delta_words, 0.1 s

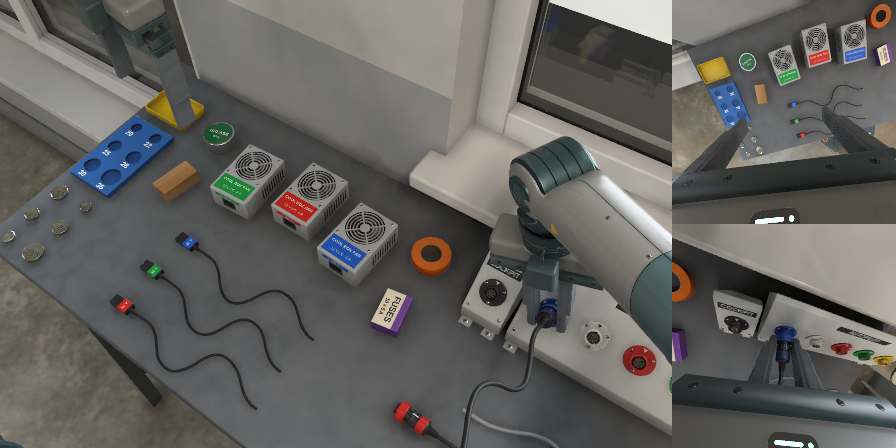R 231 775 391, 16 98 -10, 88 -19 -43, 26. L -275 575 634, 0 100 0, 70 0 -71, 128. Base. Camera 858, -5 81 58, 100 6 0

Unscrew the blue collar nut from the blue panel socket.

R down 1 away 1 tipnear 5 ccw 10 tipright 7 close 25 L right 0 B500500500
